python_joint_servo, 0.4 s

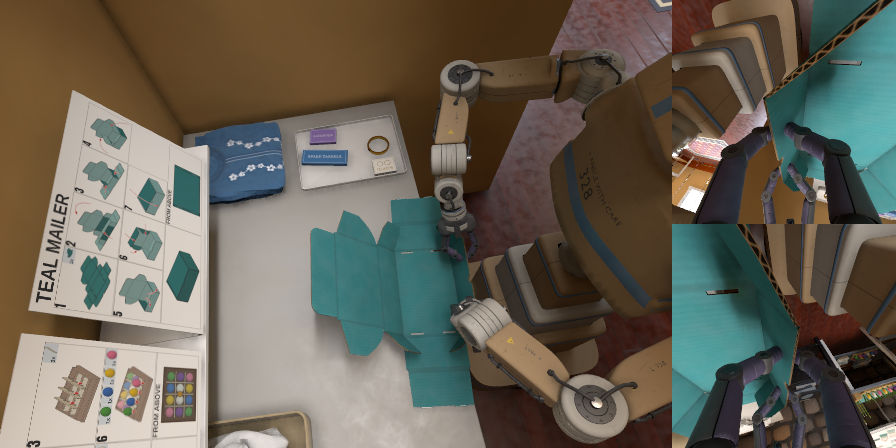R joints 84 21 -95 97 -60 9 -4, 338 -38 867, -18 45 -87, -96 11 25, 0, tips 0 -9 145, 0 7 146. L joints 87 22 -98 87 -65 21 -27, 353 91 867, -28 -39 -88, 96 -12 -25, 0, tips 0 8 145, 0 -8 146. Torso joints 491. Base. Camera 648 360 1942, 1 -46 -89, -99 14 -9
right.servo_j([1.467, 0.368, -1.660, 1.693, -1.040, 0.161, -0.069])
right.gripper.move(0.000)
right.move_thumb(0.000, -0.009, 0.145)
right.move_index(0.000, 0.007, 0.146)
left.servo_j([1.519, 0.391, -1.714, 1.520, -1.142, 0.372, -0.468])
left.gripper.move(0.000)
left.move_thumb(0.000, 0.008, 0.145)
left.move_index(0.000, -0.008, 0.146)
torso.move(0.491)
base.move(0.000, 0.000, 0.000)

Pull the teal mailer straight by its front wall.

right.servo_j([1.491, 0.402, -1.690, 1.662, -1.068, 0.256, -0.222])
right.move_thumb(0.000, 0.001, 0.140)
right.move_index(0.000, -0.011, 0.137)
left.servo_j([1.469, 0.402, -1.651, 1.644, -1.112, 0.253, -0.262])
left.move_thumb(0.000, -0.003, 0.140)
left.move_index(0.000, 0.010, 0.137)
